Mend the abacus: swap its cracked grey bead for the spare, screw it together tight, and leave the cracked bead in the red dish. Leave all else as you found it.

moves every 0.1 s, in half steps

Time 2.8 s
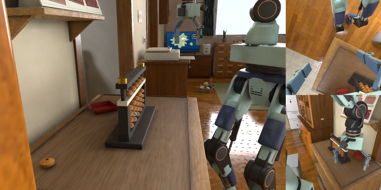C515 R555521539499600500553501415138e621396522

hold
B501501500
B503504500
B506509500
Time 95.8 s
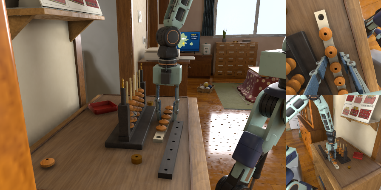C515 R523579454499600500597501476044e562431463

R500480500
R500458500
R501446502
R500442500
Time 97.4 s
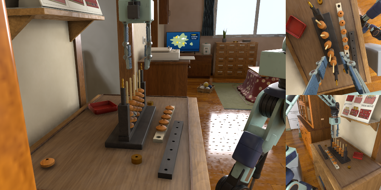C515 R497528434500600501598500481044e572417455

R470564477500498500500
R479580486
R489574492499498503500
R496552497499498503500
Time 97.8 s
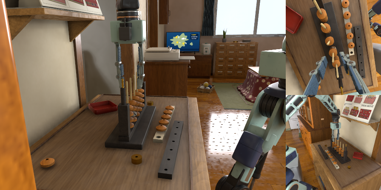C515 R492542431500600501598500482044e562426453

R500524500
hold
hold
hold
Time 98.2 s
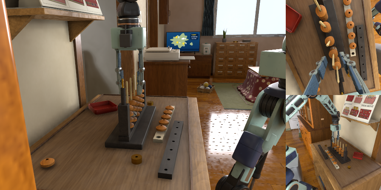C515 R492546431499600500599501483044e561427454

R500522500
R500542500
R500548500
R499536498
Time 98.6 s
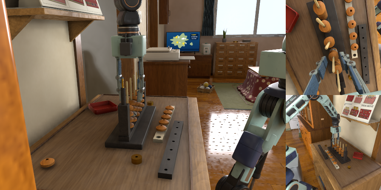C515 R491553431499600500599501483044e558431454

R502520499
R500506500
hold
R500500500500500500482
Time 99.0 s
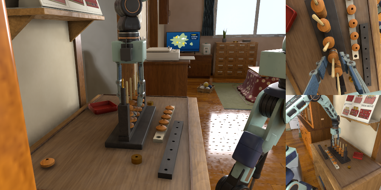C515 R492556431499600500599501483044e557432453

hold
hold
hold
hold
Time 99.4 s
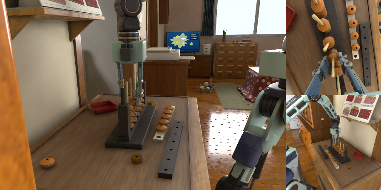C515 R492556431499600500599501483033e557432453

R500500500500500500493
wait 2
R500478500
R500456500
R500440500
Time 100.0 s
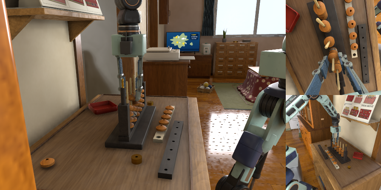C515 R492550431499600500599501483032e559429453

R500434500500498500500
R500430500
R500430500
R500436500e522480504
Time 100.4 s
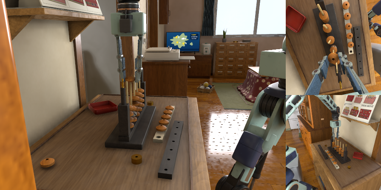C515 R492535431499600500599501484032e565423453

R500446496
R496468475
R492490450
R490508442502502499500
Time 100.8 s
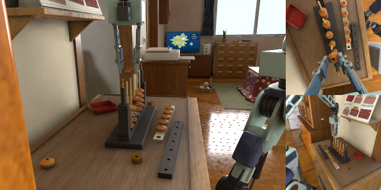C515 R490529424499600500599501484032e566421451

R492516450
R495512473
R497504490
hold
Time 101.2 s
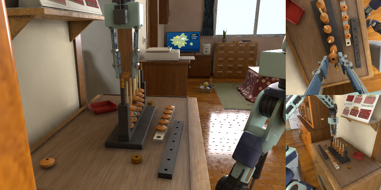C515 R489531419499600501599501483032e563423447

hold
R500506500
R500512500
R502520499
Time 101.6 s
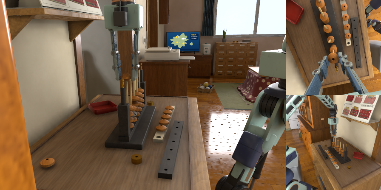C515 R489533419499600501599501483032e563424447

R502526499
R500540500
R500552500
R500558500
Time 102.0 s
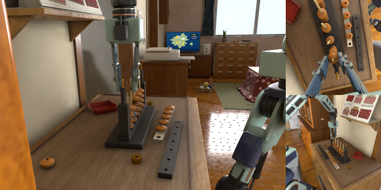C515 R490542418499600501599501483033e560427447

R500556500
R500546500
R500530500498500501511
R500514500
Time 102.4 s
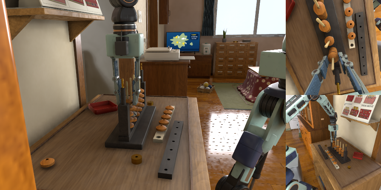C515 R490551418499600500599501483039e556431447

hold
hold
hold
hold
R500484500
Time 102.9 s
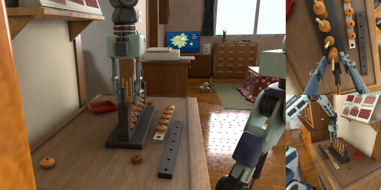C515 R489551418499600500599501483044e556431447

R500468500
R500458500500498500500
R502462504
R505482527
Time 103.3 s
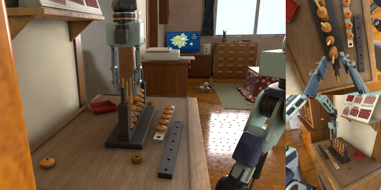C515 R490543419499600500599501484044e559428447

R509506552
R509520561500502500500
R506524551e502506530
R503518528
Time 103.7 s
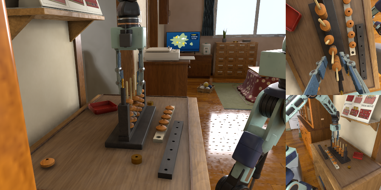C515 R492547431499600500599501483044e561427453

hold
hold
hold
R501516502
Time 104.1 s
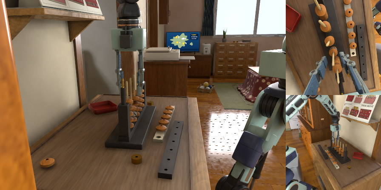C515 R491547431499600500599501483044e561428454

R500534500
R500550500
R500554500
R502546499
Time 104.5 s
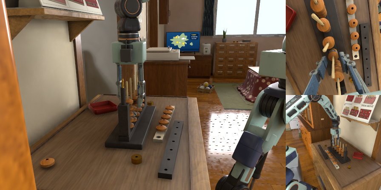C515 R492558431499600500599501483044e557433454

R500530500
R500514500
hold
hold
R500500500500500500482
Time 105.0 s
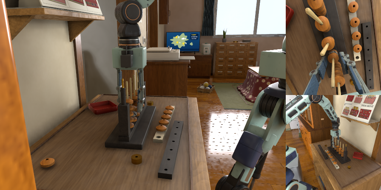C515 R492561431499600500599501483044e555435453

hold
hold
hold
hold
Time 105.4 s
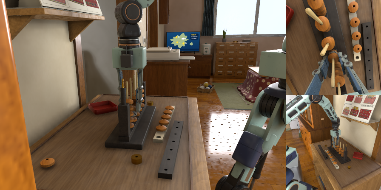C515 R492561431499600500599501483033e555435453

hold
R500480500
R500460500
R500444500
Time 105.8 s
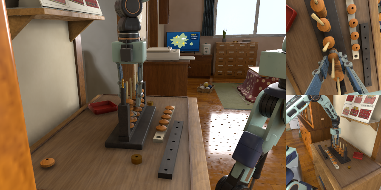C515 R492555431499600500599501483033e557432453

R500440500502498499500
R500436500
R500434500500500500500
R500434500
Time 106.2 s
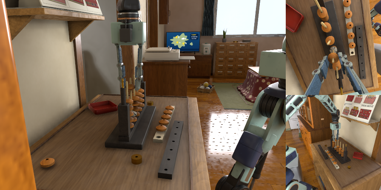C515 R492543431499600501599501484032e563425453

R500438500e523478506
R500442500
R500452496
R495470473
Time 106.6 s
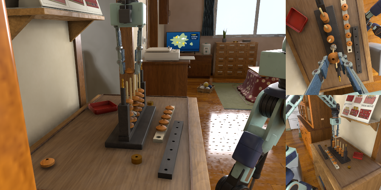C515 R491529430499600500599501483032e567421453

R490492451
R491508444
R492516450
R494512471
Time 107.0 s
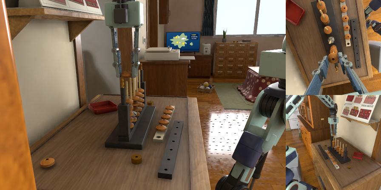C515 R489531419499600501599501483032e564423448

R497504490
hold
hold
R502506499
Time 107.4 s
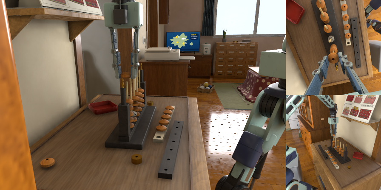C515 R489531418499600500599501483032e563423447

R502512499
R500522500
R500530500
R500546500
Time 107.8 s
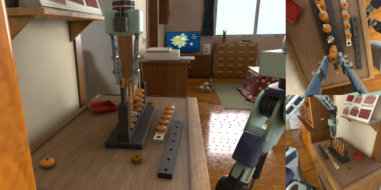C515 R489537418499600500599501483033e562425447

R500556500
R500550500
R500534500500500500511
R501518502
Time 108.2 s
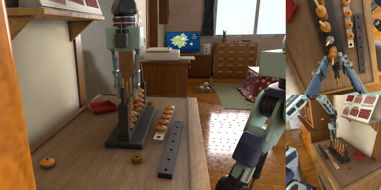C515 R490546418499600501599501483037e558429447

hold
hold
hold
hold
R500484500
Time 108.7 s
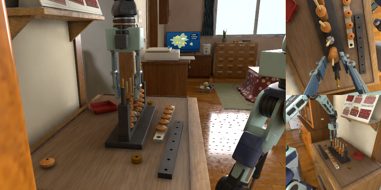C515 R489546419499600501599501483044e558429447

R500466500
R500458500
R501464502
R502478517
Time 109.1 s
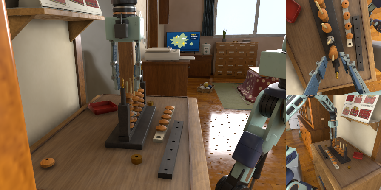C515 R489539419499600501599501483044e561426447

R505496536
R508522550
R509540552e497512533
R506544537
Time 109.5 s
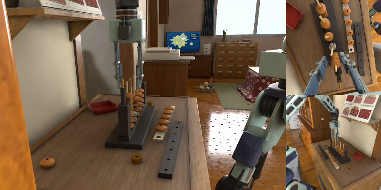C515 R491542428499600501599501483044e562426452

R504536521
R500518509
hold
hold
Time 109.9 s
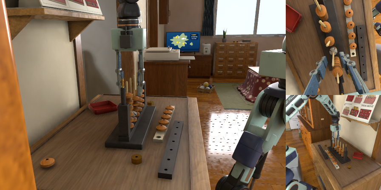C515 R492547431499600501599501483044e561428454

hold
R500516500
R500534500
R500546500
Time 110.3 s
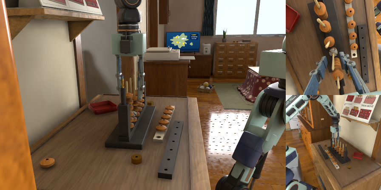C515 R492552431499600501599501483044e559430454

R500550500
R501554497
R500552500
R500542500
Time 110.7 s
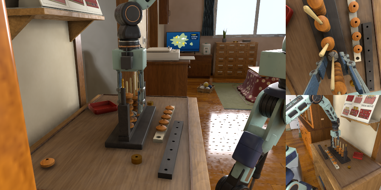C515 R492563431500600501599501483044e555435453

R500526500
R500512500
hold
hold
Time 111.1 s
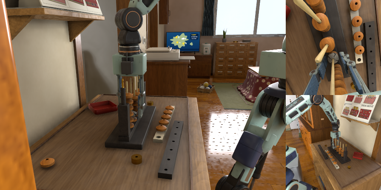C515 R492566431499600501599501484044e553437453

R500500500500500500482
hold
hold
hold
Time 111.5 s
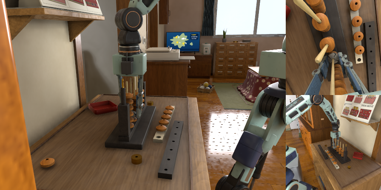C515 R492566431499600501599501484033e553437453

hold
hold
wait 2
R500476500
R500452500
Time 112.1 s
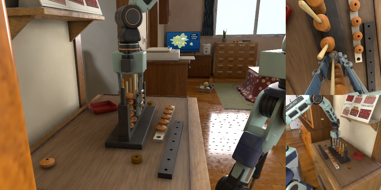C515 R492562431499600501599501483032e554436453

R500436500
R500432500
R500428500
R500428500
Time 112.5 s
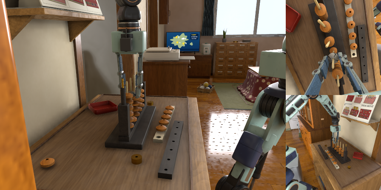C515 R492547431499600501599501483032e560428453

R500426500
R500430500e526474507
R500434500
R499442503
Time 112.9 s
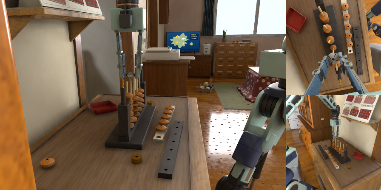C515 R492532431499600501599501483032e566422454

R492456511498506501500
R487474523496512505500
R483488532497516506500
R479496538497518506500
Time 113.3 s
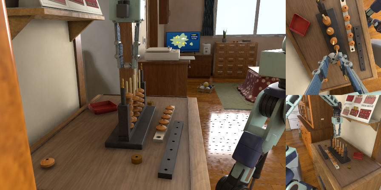C515 R489526436496600499597504474032e569420455

R473508548496520509500
R469520557494522510500
R468526560494524510500
R467530558494526510500
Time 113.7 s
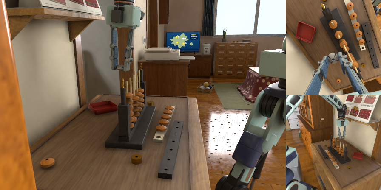C515 R482531449489599496590509458032e569422460

R469532557492526511500
R471534556491524509500
R471536556491526509500
R470538554491526509500
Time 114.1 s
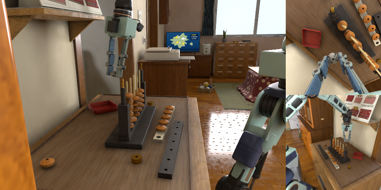C515 R476538460482598492581511442032e566427467

R471540553491524509500
R470542554491524509500
R471542553489524510500
R470544552489526508500
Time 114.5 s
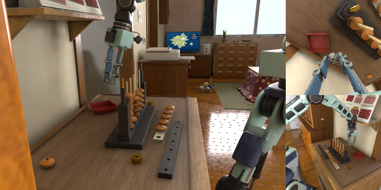C515 R470548473473596489566510426032e564435474

R472546551489526508500
R475546547489524508500
R477550546489524508500
R477552542489522508500
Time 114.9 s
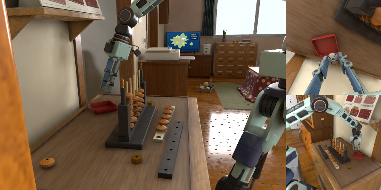C515 R464559483465593486551506414032e562445481

R481550533488520506500
R485544524489518506500
R492534515493514504500
R496524509495508503500
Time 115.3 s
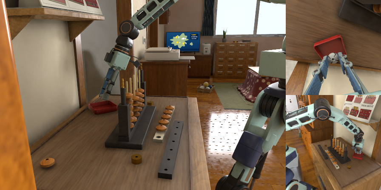C515 R461567488460590484540501408032e561455486

R498512505498504501500
hold
hold
hold
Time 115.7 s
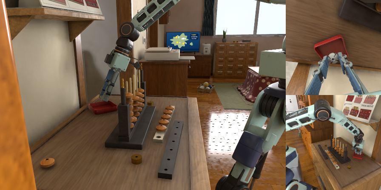C515 R461568489460590484539501408032e560456487

R499520498
R498540496
R496546497
R498532501501500502510
